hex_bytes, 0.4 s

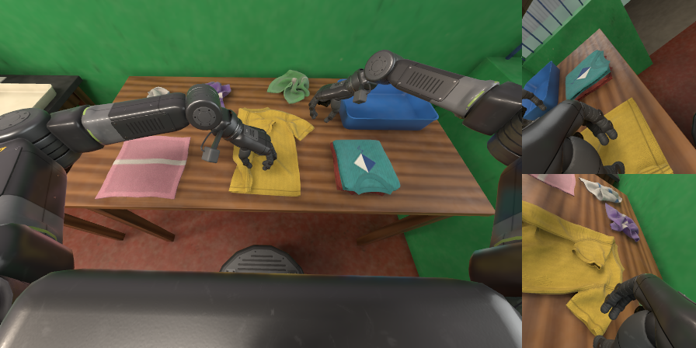R 210 461 499, 0 100 -1, -85 0 53, 28, tips 15 25 124, 23 69 125, 6 68 125, -10 40 66, -22 39 59. L -12 449 290, 0 100 0, -100 0 -2, 29, tips 15 -25 124, 23 -69 125, 6 -69 125, -10 -40 66, -21 -39 59. Base. Camera 565, 0 87 50, 100 0 0

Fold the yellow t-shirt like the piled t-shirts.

77D8CF9197F37F785DB508008008008008008008008008008008008008008008008EA4C293F800800800B35800800800800800800800800800800800800800800800800800800
